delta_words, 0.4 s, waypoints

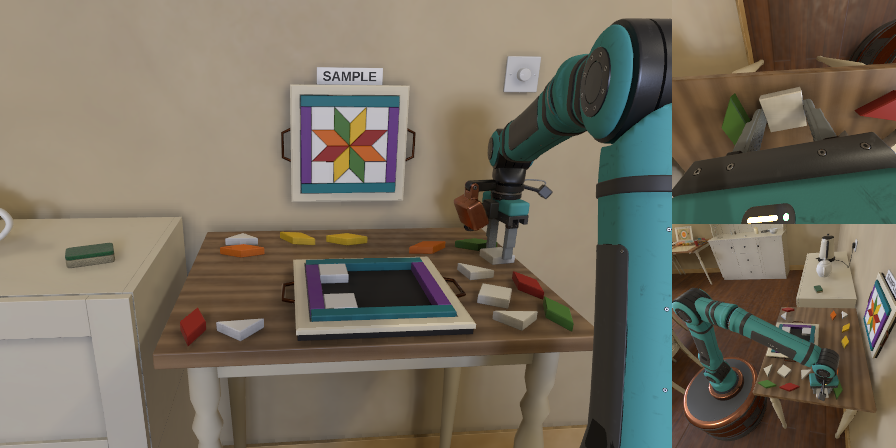R 370 398 1045, 0 100 0, 26 0 -97, 53. Base. Camera 424, 0 31 95, 100 -1 0

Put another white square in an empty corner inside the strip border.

R left 10 up 41 near 6 tipaway 0 close 10
